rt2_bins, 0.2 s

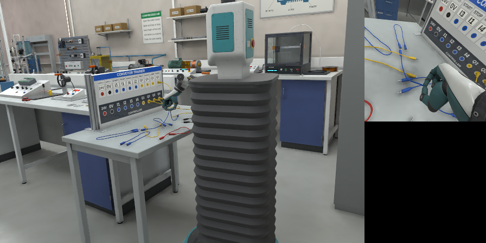R 463 -290 859, -4 14 -99, 97 25 0, 0, tips 18 36 106, 20 49 107, 7 45 63, -10 43 56, -22 42 51. Base. Camera -411 1324 1256, 43 -87 -25, -90 -43 -6

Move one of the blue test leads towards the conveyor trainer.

0 146 123 123 128 128 128 255 128 128 128 128 128 128 128 128 128 128 128 128 128 128 128 128 128 128
